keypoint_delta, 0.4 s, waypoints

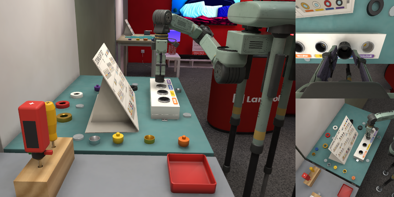R 68 270 1165, 0 100 0, 0 0 100, 43. Base. Camera 413, 1 34 94, 100 -3 0

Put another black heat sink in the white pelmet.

R508515499500500506500500495 B500500500
